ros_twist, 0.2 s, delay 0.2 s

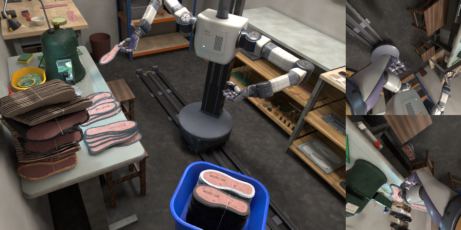R 392 -535 895, 97 -26 2, 2 -1 -100, 0, tips 15 37 124, 21 51 125, 4 51 125, -12 47 122, -27 49 109. L 436 230 912, -39 -92 3, -9 7 99, 40, tips 15 -19 125, 21 -74 125, 4 -74 125, -12 -75 122, -28 -77 109. Base. Camera 1613 536 1706, -67 -35 -65, -51 86 6

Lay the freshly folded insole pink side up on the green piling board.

right_twist: {linear: {x: 0.000, y: 0.000, z: 0.000}, angular: {x: 0.00, y: 0.00, z: 0.00}}
right_gripper: {position: 0.001}
right_thumb: {thumb_x: 0.000, thumb_y: 0.000, thumb_z: 0.000}
right_index: {index_x: 0.000, index_y: 0.000, index_z: 0.000}
right_middle: {middle_x: 0.000, middle_y: 0.000, middle_z: 0.000}
right_ring: {ring_x: 0.000, ring_y: 0.000, ring_z: 0.000}
right_little: {little_x: 0.000, little_y: 0.000, little_z: 0.000}
left_twist: {linear: {x: 0.000, y: 0.000, z: 0.000}, angular: {x: 0.00, y: 0.00, z: 0.00}}
left_gripper: {position: 0.040}
left_thumb: {thumb_x: 0.000, thumb_y: 0.000, thumb_z: 0.000}
left_index: {index_x: 0.000, index_y: 0.000, index_z: 0.000}
left_middle: {middle_x: 0.000, middle_y: 0.000, middle_z: 0.000}
left_ring: {ring_x: 0.000, ring_y: 0.000, ring_z: 0.000}
left_little: {little_x: 0.000, little_y: 0.000, little_z: 0.000}
cmd_vel: {linear: {x: -0.102, y: -0.192}, angular: {z: -0.32}}
